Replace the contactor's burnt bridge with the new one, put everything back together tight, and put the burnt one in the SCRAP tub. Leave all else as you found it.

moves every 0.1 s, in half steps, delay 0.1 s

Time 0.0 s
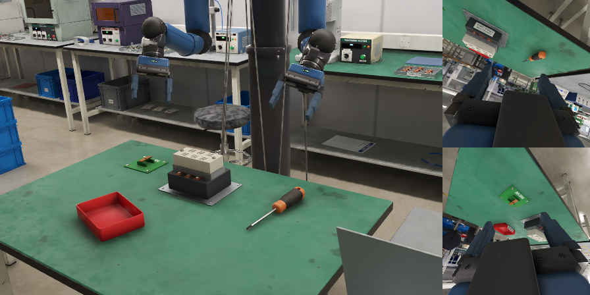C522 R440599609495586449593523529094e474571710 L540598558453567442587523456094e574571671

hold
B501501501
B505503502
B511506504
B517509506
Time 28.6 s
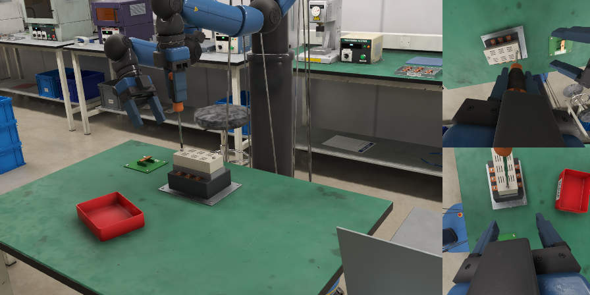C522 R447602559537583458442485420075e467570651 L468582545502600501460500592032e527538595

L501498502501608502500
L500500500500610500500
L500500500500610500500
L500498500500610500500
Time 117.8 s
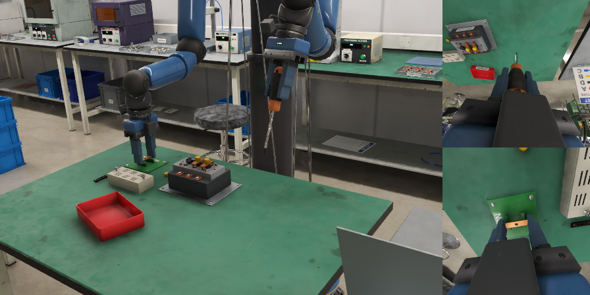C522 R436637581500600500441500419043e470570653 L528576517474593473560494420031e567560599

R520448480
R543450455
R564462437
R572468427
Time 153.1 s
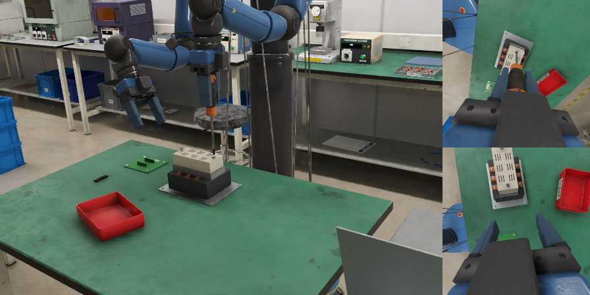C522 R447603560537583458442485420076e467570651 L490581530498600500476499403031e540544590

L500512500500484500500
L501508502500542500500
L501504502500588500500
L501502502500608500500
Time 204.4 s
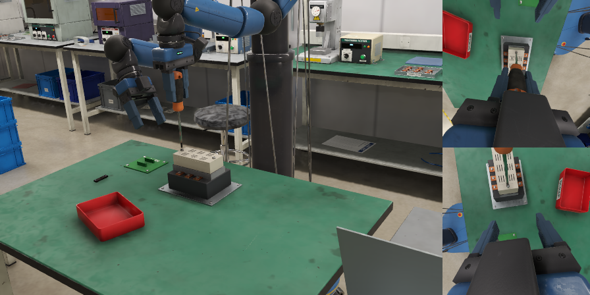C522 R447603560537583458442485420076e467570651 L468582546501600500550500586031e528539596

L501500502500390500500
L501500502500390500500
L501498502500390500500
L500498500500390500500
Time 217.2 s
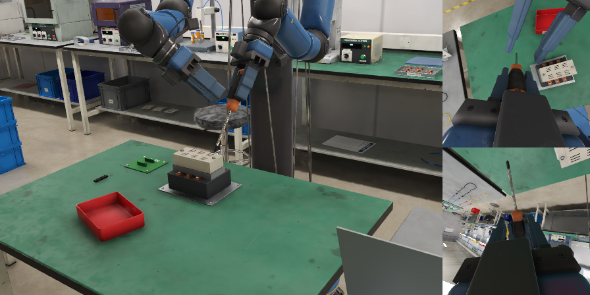C522 R498575514572569501465536587044e466535593 L505575517461579452451527583031e563564608

R542536501499500498500
R524524501
R510510501
R503502501
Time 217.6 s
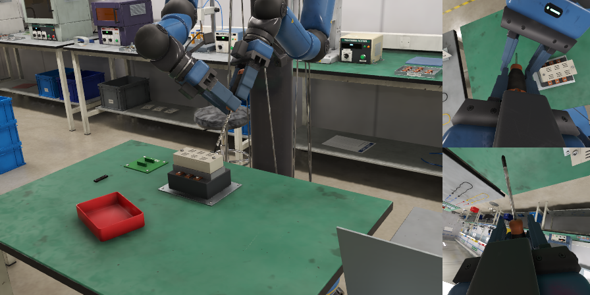C522 R504581514573568500465536586044e469536594 L505575517461579452451527583031e563563608

hold
R499500503500500500470
hold
R500498500
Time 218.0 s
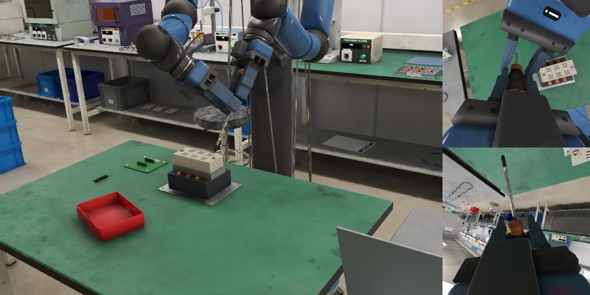C522 R504581515573568500465536586044e469536594 L505575517461579452451527583031e563563608

hold
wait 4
L501500502500500500525
hold
hold
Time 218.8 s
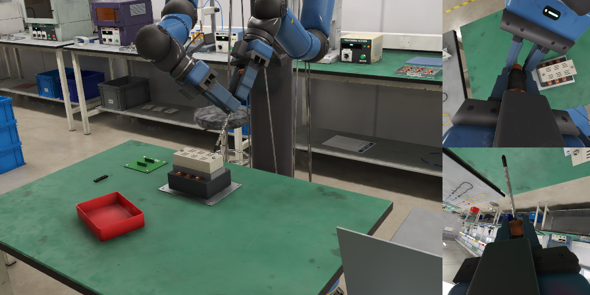C522 R504581514573568500465536586026e469536594 L505575517461579452451527583031e563563608

hold
hold
hold
L505486508
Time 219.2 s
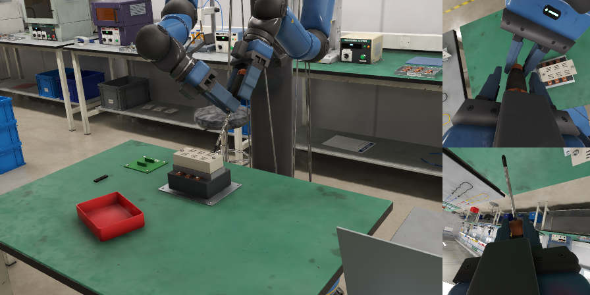C522 R504581514573568500465536586026e469536594 L505575517461579452451527583056e563564608

L517462522
L531438537
L541422547
R502504506499500506500 L558436538503494498500
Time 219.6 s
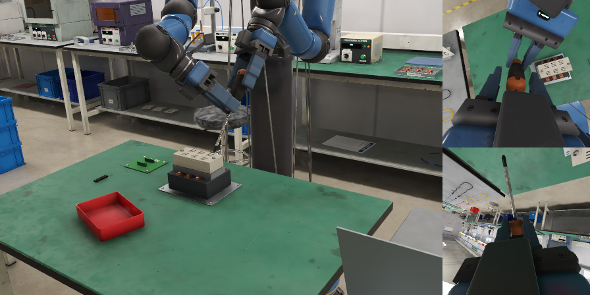C522 R504581514573568500465536586026e469536594 L510566522461579452451527583056e565564609

R503512512495498515500 L584474512509484492500
R507520517494496523500 L599510487513478487500
R510526519494494530500 L603534471513476487500
R509530521491494534500 L601546465513476487500
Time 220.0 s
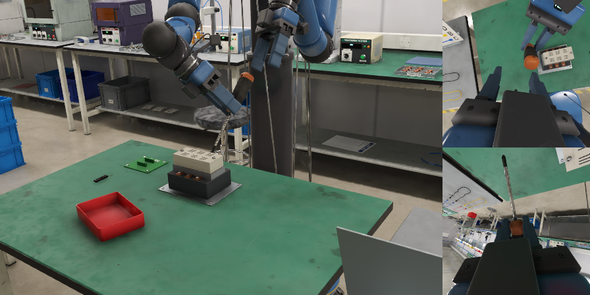C522 R505584517563577499459534584026e473541598 L528562524472584453443525578056e569564608

R508530523490496535500 L598548467515476486500
R506528524490496535500 L585540473511478488500
R506526524491494534500 L563528480508482490500
R506528524491494534500 L540516488506490494500
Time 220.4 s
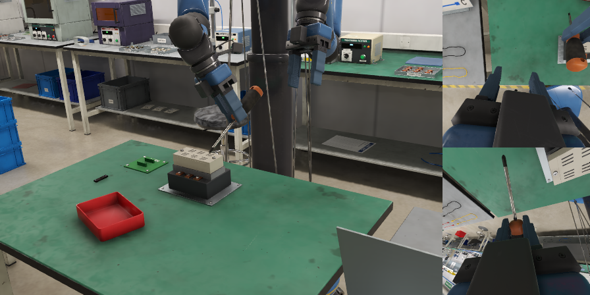C522 R507590521543590495449529581026e478547604 L546571517486589457434523571056e572564606

R506528524490494535500 L516506495
R505526523490494535500
R505524523491494534500
R506524524491494534500
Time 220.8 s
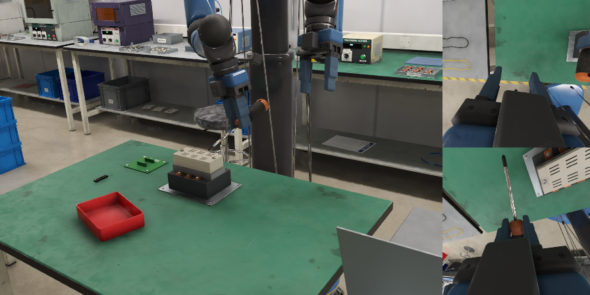C522 R508597527515598489438518576026e486553612 L551573516490591459431523569056e573564605

R505524523491496534500
R505520518493496529500
R504514514494496520500
R504508509496498512500
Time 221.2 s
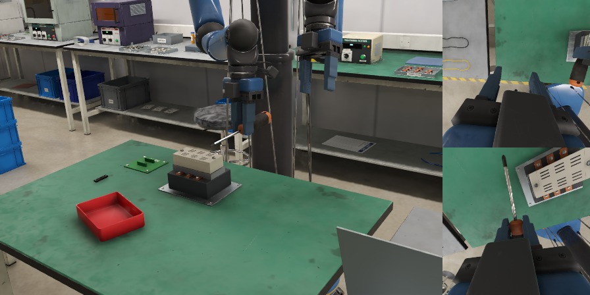C522 R509602531493598483432507573026e491556617 L551573516490591459431523569056e573564605

R502502503497500507500
hold
hold
hold
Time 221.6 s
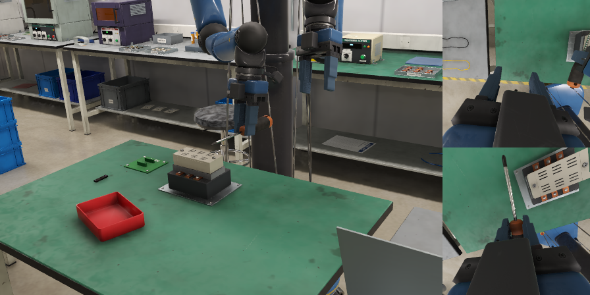C522 R510603532488598482431505573026e492557618 L551573516490591459431523569056e573564605

B501501500
B506504501
B513509503
B520513505
B525517505
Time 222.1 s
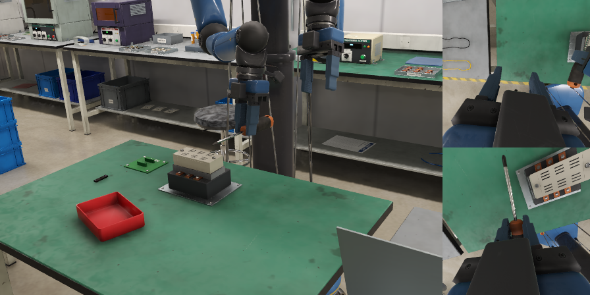C522 R511602530489598481431506572026e493557615 L552572514490591459431524568056e574564602

B528519506
B530520506
B530520507
B528519506
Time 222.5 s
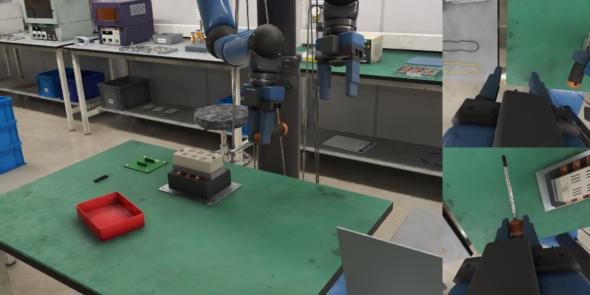C522 R519603515489598482430505571026e499556601 L561574499491591459430523567056e580564589

B524516505
B519512504
B513509503
B506505502
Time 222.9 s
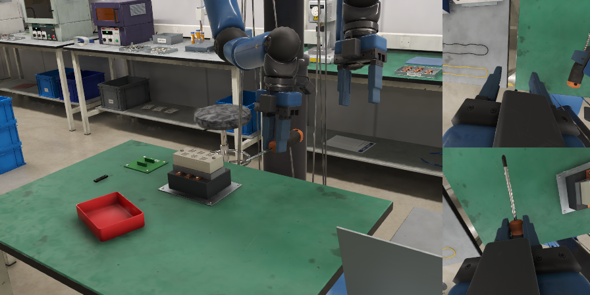C522 R527603501489598482429505570026e506556586 L569574486491591459429523566056e587564576

hold
hold
hold
hold
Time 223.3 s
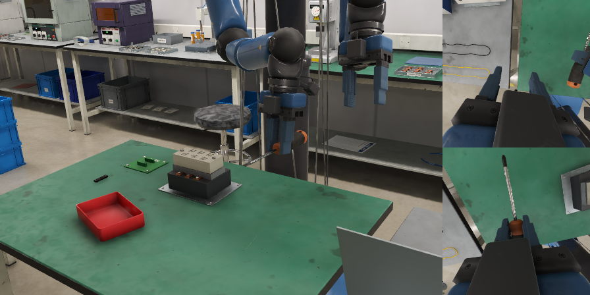C522 R527602501489598481428505570026e506556586 L570573486492591459428523566056e587564576

hold
hold
hold
hold
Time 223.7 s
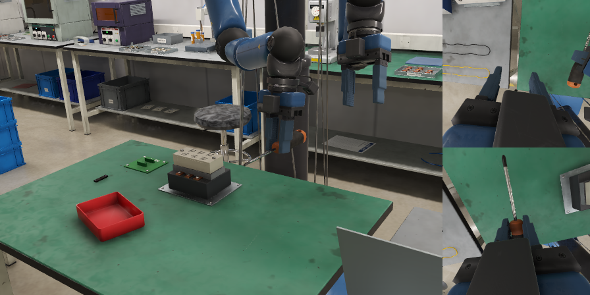C522 R527603501489598481428505570026e506557586 L569573486492591459428523566056e587564576

hold
R499502503
R498530501
R498562501
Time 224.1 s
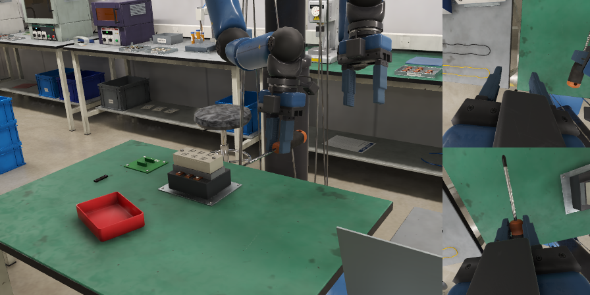C522 R527604501489598481428506570026e506557586 L569573486492591459428523566056e587564576

R498586501
R498600501
R498602501
R499596503
